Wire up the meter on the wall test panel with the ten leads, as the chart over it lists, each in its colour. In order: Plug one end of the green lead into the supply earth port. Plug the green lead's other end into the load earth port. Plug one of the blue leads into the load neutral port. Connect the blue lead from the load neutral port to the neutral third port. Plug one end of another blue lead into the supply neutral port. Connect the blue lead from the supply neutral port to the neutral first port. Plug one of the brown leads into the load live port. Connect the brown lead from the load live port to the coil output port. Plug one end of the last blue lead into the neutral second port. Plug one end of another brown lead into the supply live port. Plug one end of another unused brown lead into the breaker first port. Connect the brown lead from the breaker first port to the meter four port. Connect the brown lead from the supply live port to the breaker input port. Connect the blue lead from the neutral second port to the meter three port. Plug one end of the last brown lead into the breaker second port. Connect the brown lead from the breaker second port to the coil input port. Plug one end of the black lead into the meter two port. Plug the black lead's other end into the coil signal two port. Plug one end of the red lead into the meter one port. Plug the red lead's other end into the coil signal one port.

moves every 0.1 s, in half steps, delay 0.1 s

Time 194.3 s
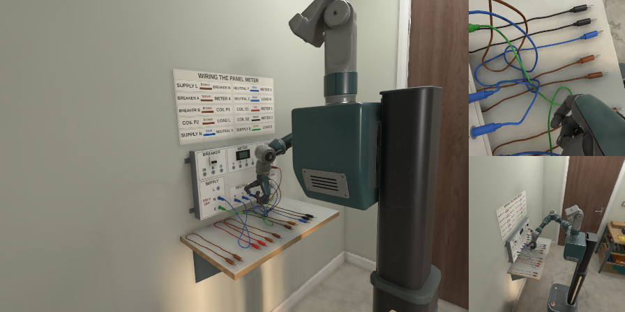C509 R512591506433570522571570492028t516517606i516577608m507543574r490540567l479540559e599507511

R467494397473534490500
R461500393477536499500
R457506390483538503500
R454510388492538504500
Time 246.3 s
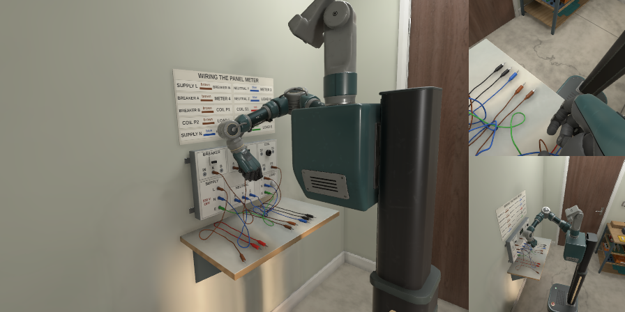C509 R509562488491584554576540450012t517528607i517566608m506544574r490540566l478540559e562487501

R492528440495554504500
R491528441495554504500
R488530442496554502500
R487534443496554502500
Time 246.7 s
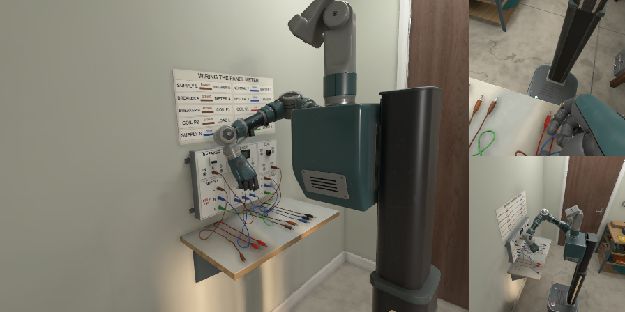C509 R508569475510586551549541423012t517528607i517566608m506544574r490540566l478540559e557491500

R486536445496552502500
R486538448496552499500
R487540451496554499500
R485542454494554498500
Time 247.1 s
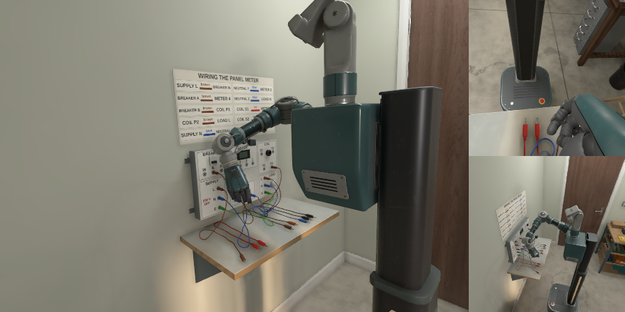C509 R506577463528587541514539409012t517528607i517566608m506544574r490540566l478540559e553496499

R485544457492552497500
R486546460489552498500
R487546465488554500500e506530509
R488548471487552498500
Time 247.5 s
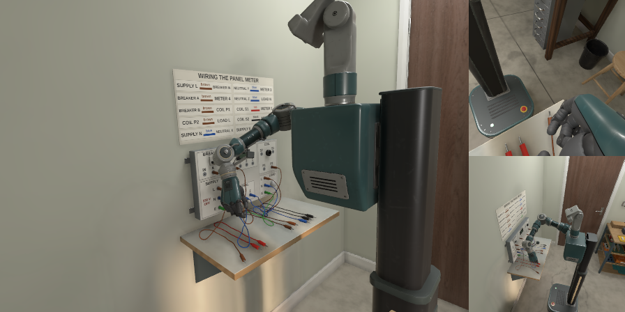C509 R504586453542588522477534409012t517528607i517566608m506544574r490540566l478540559e551503500

R489548473486552500500
R491550477483550503500
R495550482482550505500
R500550486480548506500
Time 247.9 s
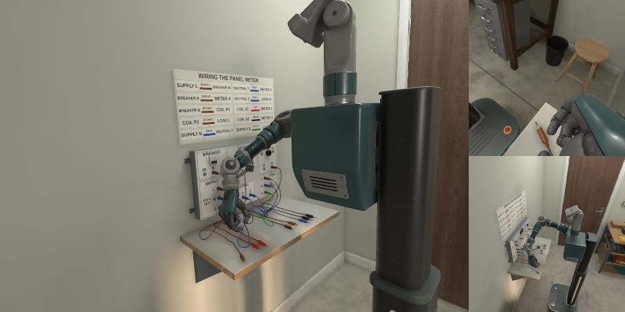C509 R501597446545589495443525421012t517528607i517566608m506544574r490540566l478540559e555511503

R500546488478544507500
R500544493480540508500
R502540497482536510500
R504532498485528509500
